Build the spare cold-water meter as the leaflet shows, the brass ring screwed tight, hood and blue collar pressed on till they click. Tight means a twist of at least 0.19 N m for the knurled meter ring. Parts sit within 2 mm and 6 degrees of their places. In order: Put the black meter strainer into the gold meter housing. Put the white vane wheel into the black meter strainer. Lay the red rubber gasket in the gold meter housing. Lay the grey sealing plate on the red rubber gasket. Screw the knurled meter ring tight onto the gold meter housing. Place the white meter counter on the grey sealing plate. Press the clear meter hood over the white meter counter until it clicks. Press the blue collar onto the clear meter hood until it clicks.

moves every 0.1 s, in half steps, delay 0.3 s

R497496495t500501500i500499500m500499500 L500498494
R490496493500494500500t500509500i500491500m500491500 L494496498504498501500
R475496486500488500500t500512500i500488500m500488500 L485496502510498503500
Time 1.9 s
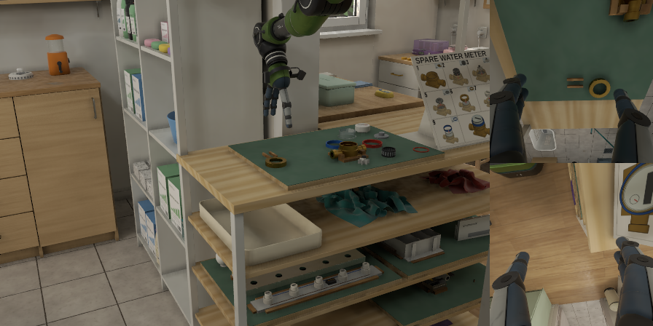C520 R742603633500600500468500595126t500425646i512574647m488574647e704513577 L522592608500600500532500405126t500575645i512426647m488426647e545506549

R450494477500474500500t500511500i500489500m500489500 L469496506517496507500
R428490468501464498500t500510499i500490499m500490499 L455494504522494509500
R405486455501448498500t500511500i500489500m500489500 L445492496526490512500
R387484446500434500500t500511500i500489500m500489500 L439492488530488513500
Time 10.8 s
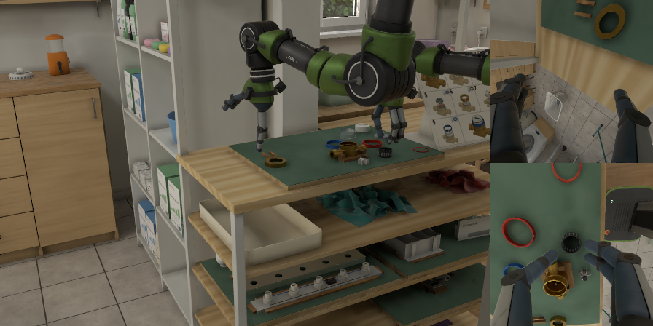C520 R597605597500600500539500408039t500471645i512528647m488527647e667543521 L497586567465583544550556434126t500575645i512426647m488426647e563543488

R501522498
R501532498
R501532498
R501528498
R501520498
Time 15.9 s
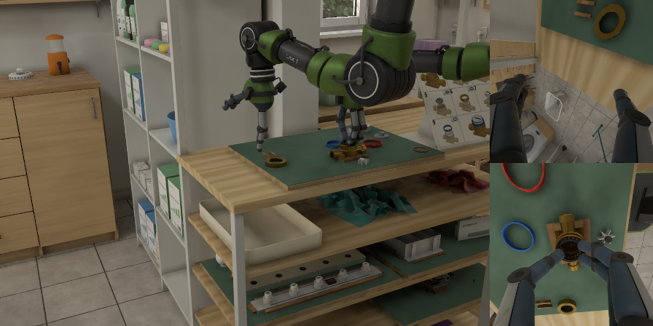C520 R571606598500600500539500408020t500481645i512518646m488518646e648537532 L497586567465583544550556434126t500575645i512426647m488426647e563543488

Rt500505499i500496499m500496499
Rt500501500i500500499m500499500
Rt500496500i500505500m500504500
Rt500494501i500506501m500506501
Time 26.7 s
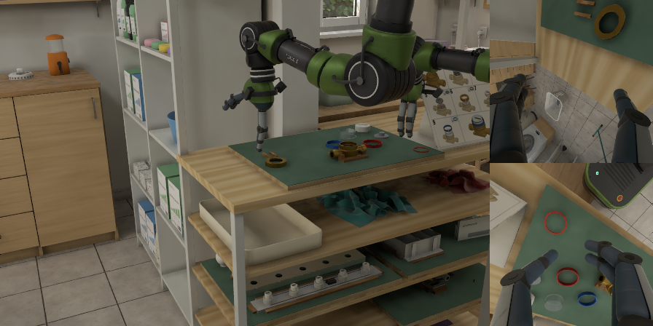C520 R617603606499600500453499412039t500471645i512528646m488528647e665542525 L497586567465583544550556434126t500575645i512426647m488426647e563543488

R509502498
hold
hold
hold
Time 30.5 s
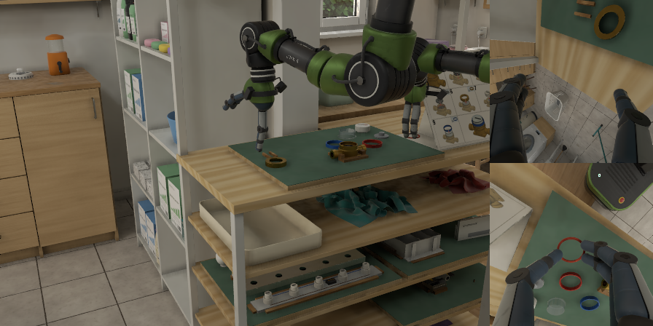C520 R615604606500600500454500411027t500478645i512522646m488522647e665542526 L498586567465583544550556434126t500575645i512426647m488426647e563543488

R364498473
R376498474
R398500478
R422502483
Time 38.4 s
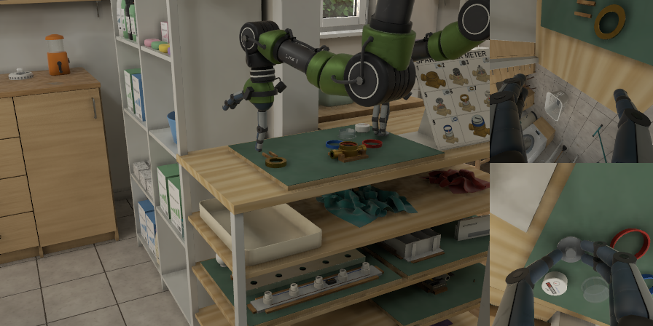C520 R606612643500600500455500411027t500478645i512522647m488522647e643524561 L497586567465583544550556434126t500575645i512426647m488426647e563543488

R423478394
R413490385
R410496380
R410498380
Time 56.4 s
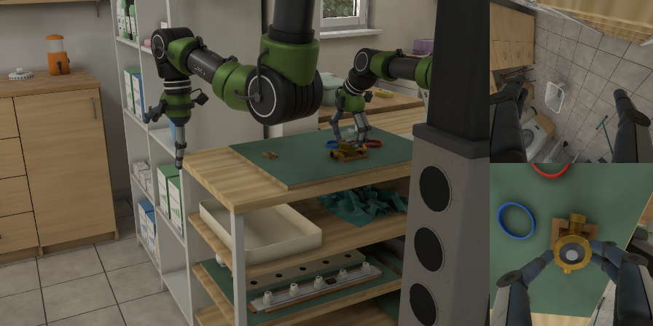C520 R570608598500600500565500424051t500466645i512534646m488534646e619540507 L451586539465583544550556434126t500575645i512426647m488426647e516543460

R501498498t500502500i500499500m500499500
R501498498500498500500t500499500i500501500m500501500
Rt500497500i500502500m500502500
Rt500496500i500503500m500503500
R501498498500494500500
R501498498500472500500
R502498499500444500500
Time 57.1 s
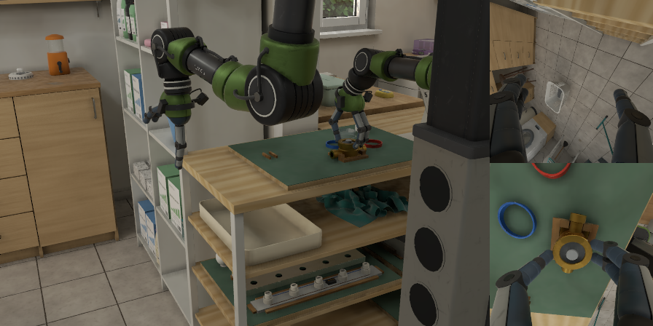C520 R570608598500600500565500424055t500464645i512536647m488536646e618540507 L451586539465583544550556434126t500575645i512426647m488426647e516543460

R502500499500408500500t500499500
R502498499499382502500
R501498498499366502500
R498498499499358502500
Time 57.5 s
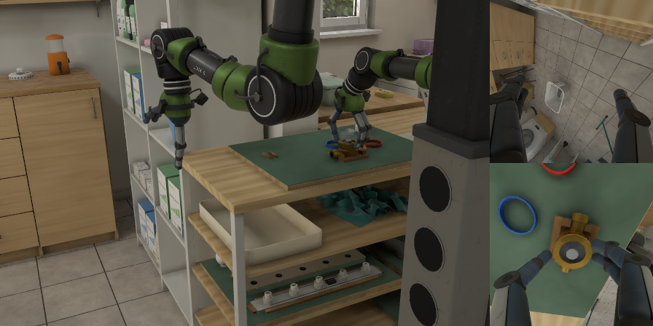C520 R570608598501600500573499432059t500461645i512538647m488538646e619540508 L451586539465583544550556434126t500575645i512426647m488426647e516543460

R499498498499356502500
R499496498498356501500
R501496496498356501500
R503496497498356501500
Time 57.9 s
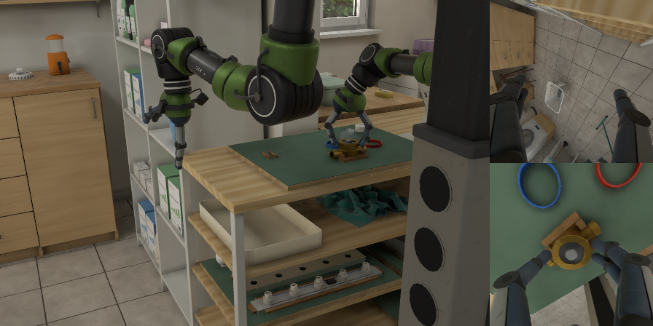C520 R570608598501600500600499493060t500461645i512538647m488539646e617538516 L451586539465583544550556434126t500575645i512426647m488426647e516543460

R503496497498356499500
R503496497498356499500
R501496496499356498500
R504496495497356497500
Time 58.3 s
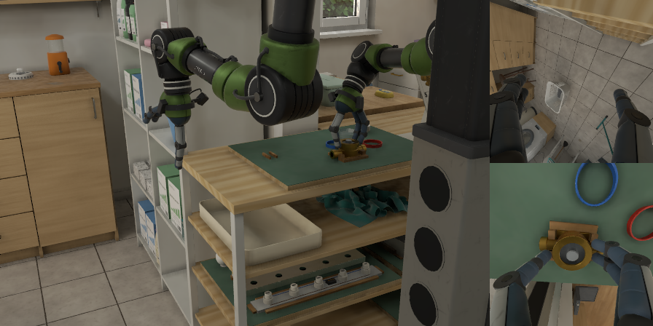C520 R570608598500600501575499566060t500461645i512538647m488539646e613531530 L451586539465583544550556434126t500575645i512426647m488426647e516543460

R502496494499354498500
R503496497499354498500
R503496497499356498500
R505496497499356498500
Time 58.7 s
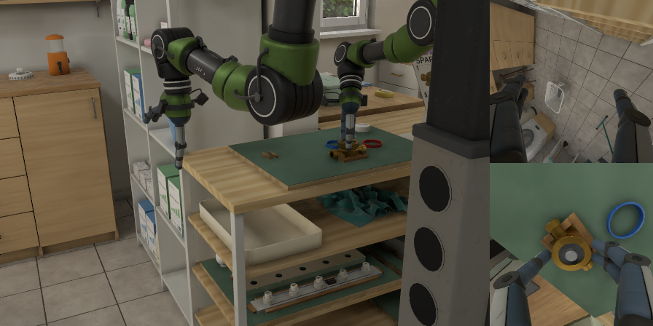C520 R570608598499600501505499600060t500461645i512538647m488539646e605522540 L451586539465583544550556434126t500575645i512426647m488426647e516543460

R504496499501356498500
R504496499501356498500
R502498499502356499500
R502498499503356497500
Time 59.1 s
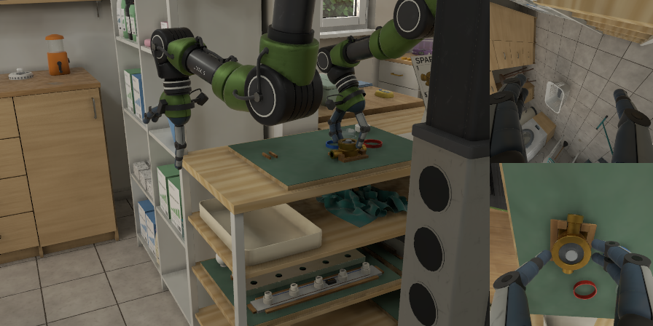C520 R570608598499600500432499573060t500461645i512538647m488539646e598519540 L451586539465583544550556434126t500575645i512426647m488426647e516543460

R502498499502354499500
R502498499502354499500
R504498499502354499500
R502498499502356499500
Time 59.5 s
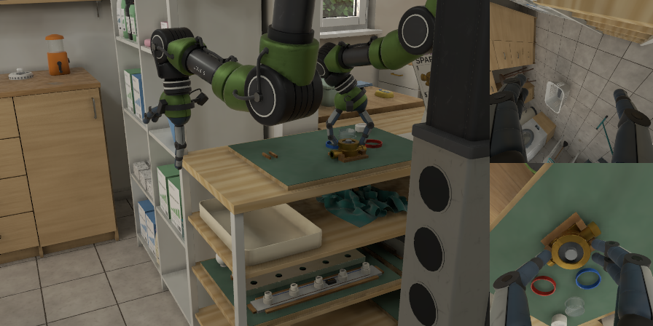C520 R571608598499600499400499503060t500461645i512538647m488539646e600527529 L451586539465583544550556434126t500575645i512426647m488426647e516543460

R502498501502356501500
R500498500502356501500
R500498500503360503500
R500498500503366503500
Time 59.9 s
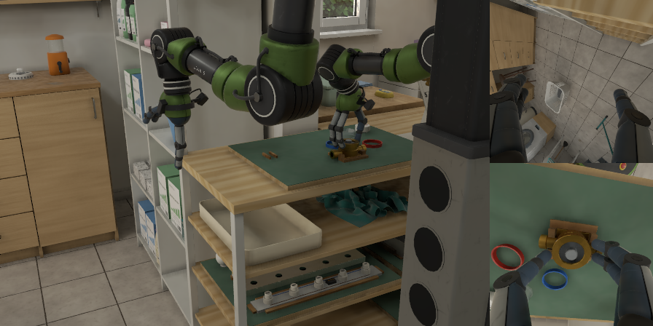C520 R571608598500600498429499430060t500461645i512538647m488539646e607535517 L451586539465583544550556434126t500575645i512426647m488426647e516543460

R499496502505400504500
hold
R501498502503476503500
R502498501
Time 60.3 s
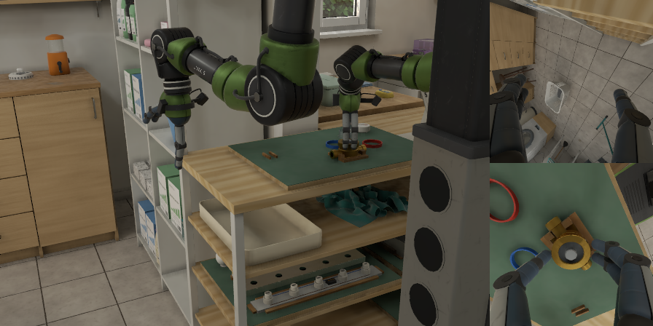C520 R570608598501600498499498400060t500461645i512538647m488539646e615540508 L451586539465583544550556434126t500575645i512426647m488426647e516543460

hold
hold
hold
Rt500505500i500495500m500495500
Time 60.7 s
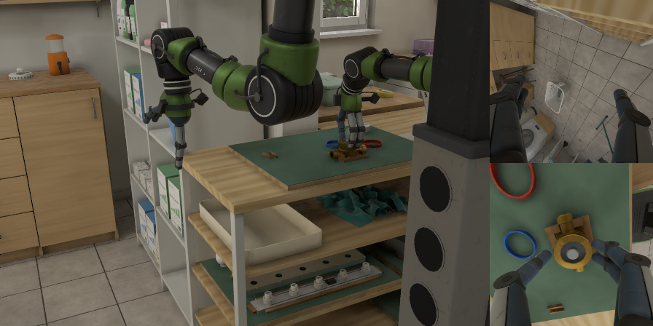C520 R570607598500600500524500403060t500461645i512538647m488539646e617540506 L451586539465583544550556434126t500575645i512426647m488426647e516543460

R501500496500502500500
Rt500505500i500495500m500495500
R501498498500506500500t500501500i500499500m500499500
R502498499500528500500t500506499i500495499m500496499
R502498499500556500500t500513497i500491498m500491498
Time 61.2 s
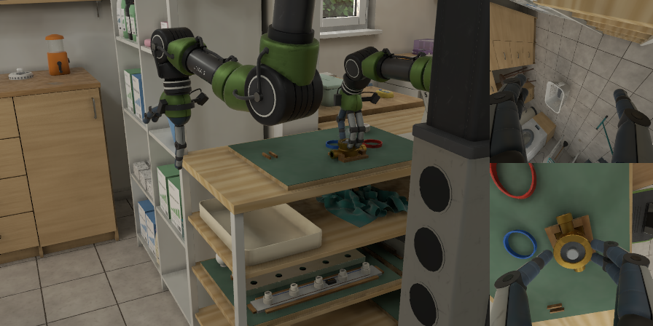C520 R570607598500600500524500403055t500464645i512536647m488536647e617540506 L451586539465583544550556434126t500575645i512426647m488426647e516543460

R502500499500592500500t500517496i500487498m500487498
R502500499500618500500
R501498498501634498500t500517496i500487498m500487498
R502498499502642499500
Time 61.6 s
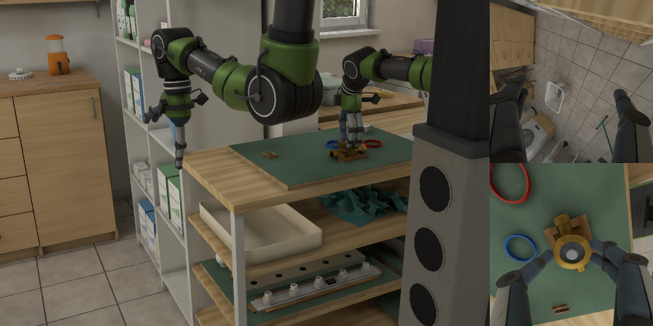C520 R571607598500600500512500401052t500465645i512534646m488535646e616540507 L451586539465583544550556434126t500575645i512426647m488426647e516543460

R501498498501644498500
R503498497501646498500m500488498
R501498496501646498500
R501498496499646498500
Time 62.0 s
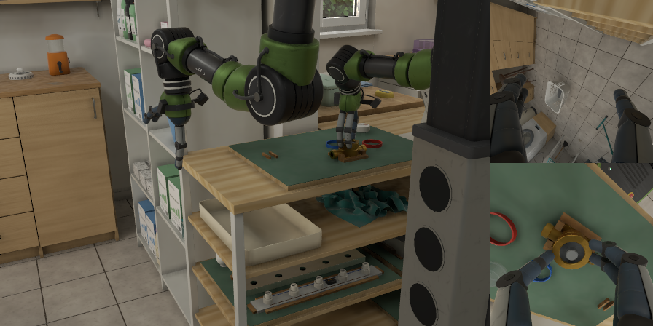C520 R571608598499600499447499415050t500466645i512534646m488534646e610537513 L451586539465583544550556434126t500575645i512426647m488426647e516543460

R501498496499644498500
R501498496498644499500
R501498496498644499500
R501498496498644499500
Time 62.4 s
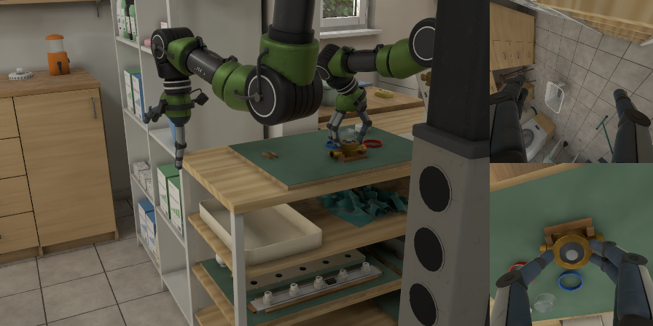C520 R571608598499600501402499479050t500466645i512534646m488534646e602530525 L451586539465583544550556434126t500575645i512426647m488426647e516543460

R501498496498644501500
R499498496498646501500
R499500496497646503500
R499500498497646503500
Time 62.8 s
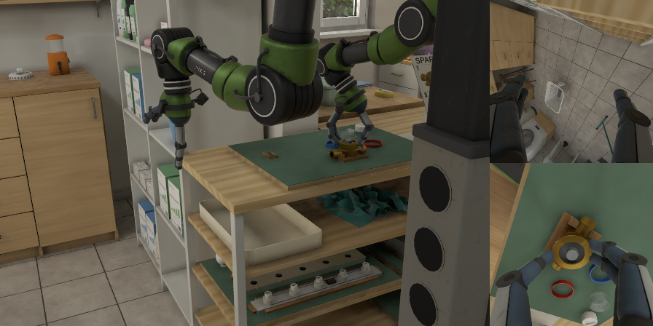C520 R571608598500600501416499555050t500466645i512533646m488534646e598521537 L451586539465583544550556434126t500575645i512426647m488426647e516543460

R499500498499646504500
R499500498499646504500
R499500498499646504500
R499500498499646504500
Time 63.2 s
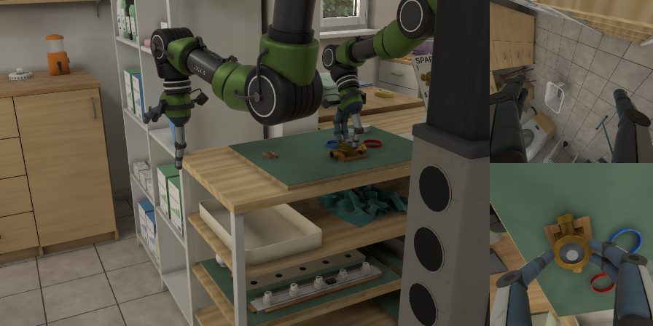C520 R571608598501600501481499598050t500466645i512533646m488534646e602519542 L451586539465583544550556434126t500575645i512426647m488426647e516543460

R499500498499644504500
R499500498501646502500
R501500498501646502500
R501500498503646503500
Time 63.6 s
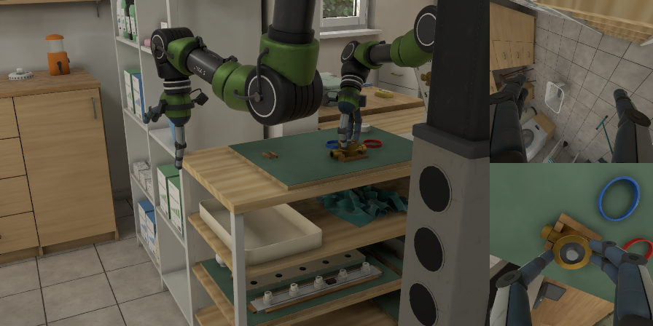C520 R570608598502600500557499582050t500466645i512534646m488534646e610527534 L451586539465583544550556434126t500575645i512426647m488426647e516543460

R501500498503646503500
R500500500503644503500
R500500500503640503500
R501500498503634503500
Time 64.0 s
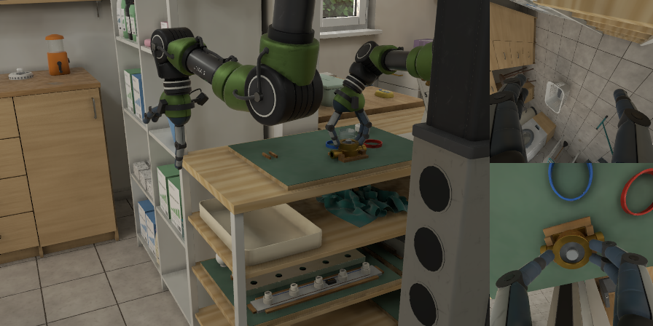C520 R570608598502600499599498517050t500466645i512534646m488534646e616535521 L451586539465583544550556434126t500575645i512426647m488426647e516543460

R500500500505602504500
hold
hold
R501500498502508501500
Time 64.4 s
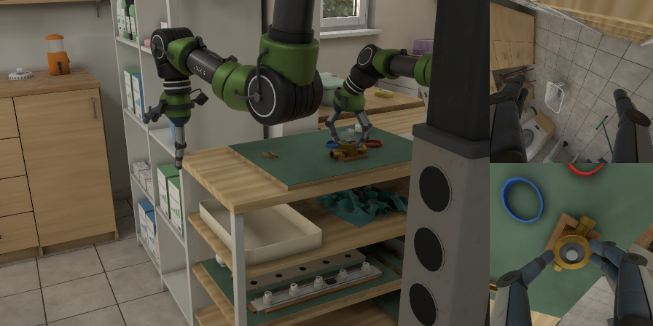C520 R570608598501600498582498443050t500466645i512534646m488534646e618540510 L451586539465583544550556434126t500575645i512426647m488426647e516543460

hold
hold
hold
Rt500510499i500492499m500492499
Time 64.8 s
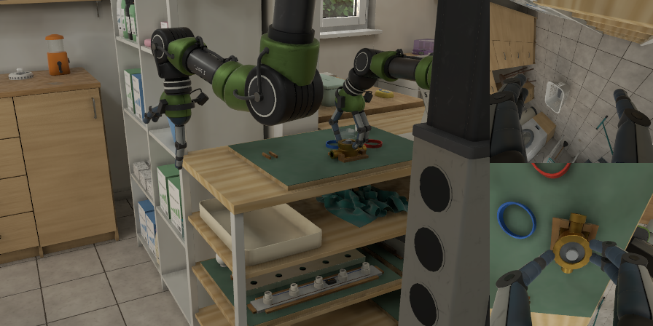C520 R570608598500600500564500424050t500466645i512534646m488534646e619540507 L451586539465583544550556434126t500575645i512426647m488426647e516543460

R501500498500498500500t500502500i500499500m500499500
Rt500499500i500501500m500501500
Rt500498500i500502500m500503500
R501500498500498500500t500497500i500503500m500503500
R501500498502494501500
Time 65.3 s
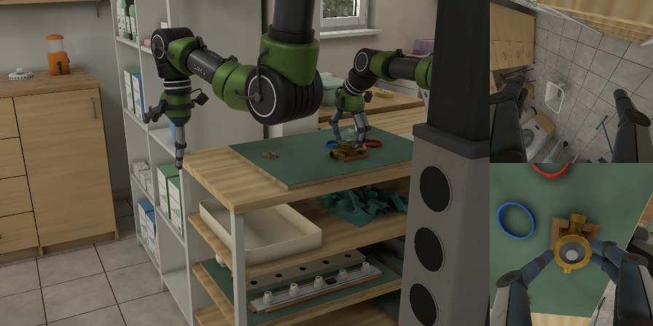C520 R570608598500600500565500424052t500465645i512535647m488535646e618540507 L451586539465583544550556434126t500575645i512426647m488426647e516543460

R501498498502472501500t500498500i500502500
R501498498500444500500
R502498499500408500500t500498500
R501498498498382499500
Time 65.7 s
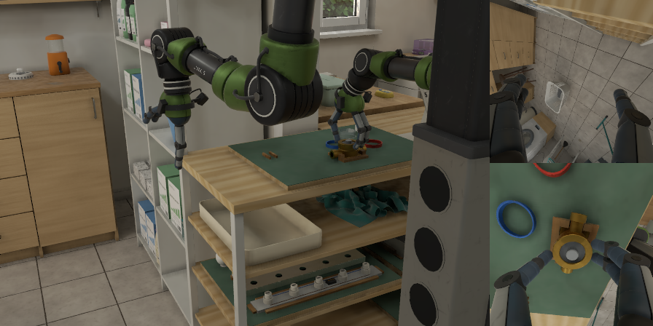C520 R570608598500600500566500425058t500463645i512538647m488537646e618540507 L451586539465583544550556434126t500575645i512426647m488426647e516543460

R501498498499366502500
R498498499499358502500
R501498498499356504500
R501496498498356501500
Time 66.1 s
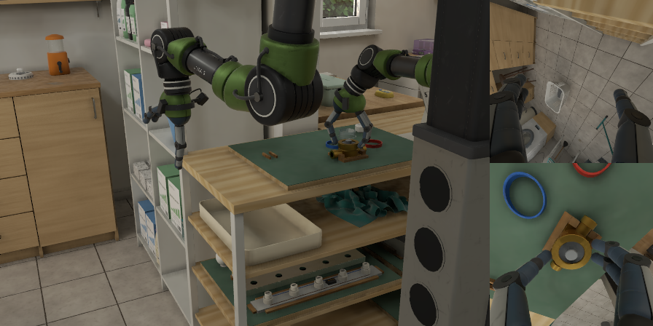C520 R570608598502600500594498465060t500461645i512538646m488538646e618539511 L451586539465583544550556434126t500575645i512426647m488426647e516543460

R501496496498356501500
R501496496498356501500
R501496496498354499500
R501496496498356499500
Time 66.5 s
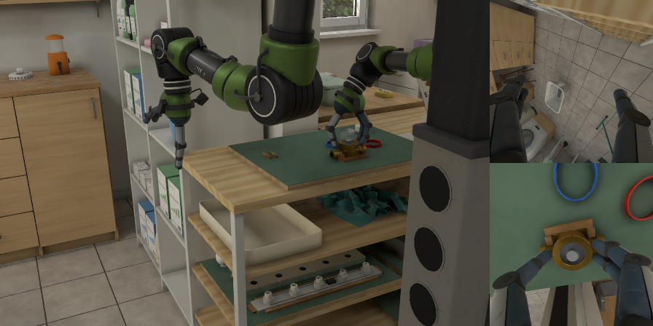C520 R570608598501600501591499542060t500461645i512538646m488538646e615534523 L451586539465583544550556434126t500575645i512426647m488426647e516543460

R503496497499356498500
R504496495497356497500
R504494495499356498500
R504494495499356498500
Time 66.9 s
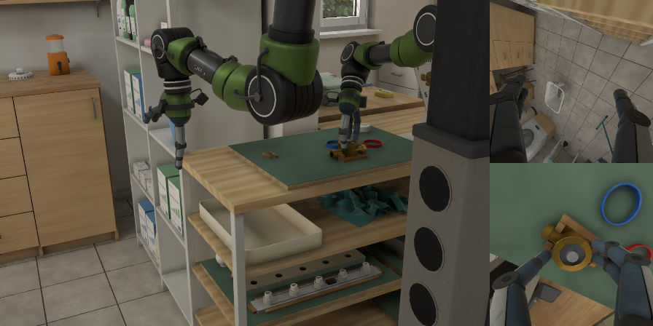C520 R570608598499600501533499594060t500461645i512538646m488538646e609526536 L451586539465583544550556434126t500575645i512426647m488426647e516543460

R505496497499356498500
R503496497499356498500
R502496499501354498500
R504498499501354498500
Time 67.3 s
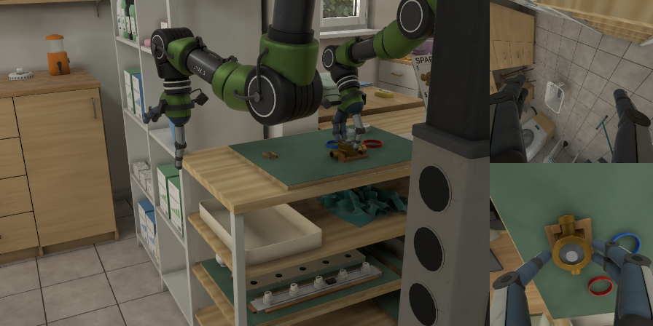C520 R570608597499600501456499590060t500461645i512538646m488538646e601519542 L451586539465583544550556434126t500575645i512426647m488426647e516543460

R504498499503356497500
R504498499503356497500
R502498499502356499500
R502498501502354499500
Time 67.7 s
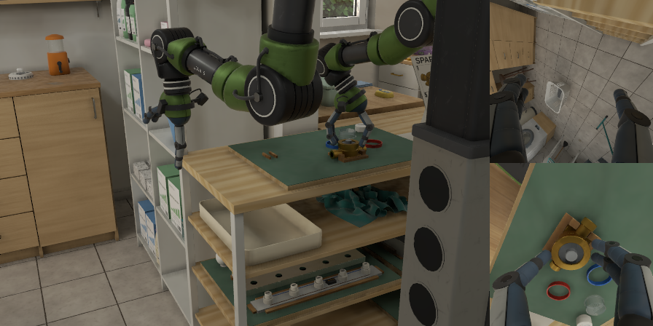C520 R570608598498600499405499531060t500461645i512538646m488538646e598523535 L451586539465583544550556434126t500575645i512426647m488426647e516543460

R502498501502356499500
R502498501502356499500
R502498499502356501500
R502498501502356501500
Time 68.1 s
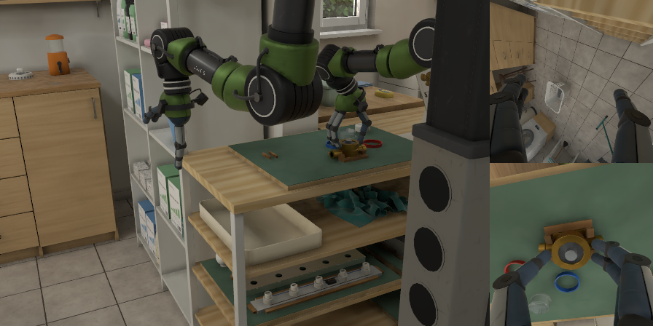C520 R570608598499600499411499454060t500461645i512538646m488538646e603532523 L451586539465583544550556434126t500575645i512426647m488426647e516543460

R500498500503358503500
R499496502503366503500
R499496502505400504500
R501496502505442504500
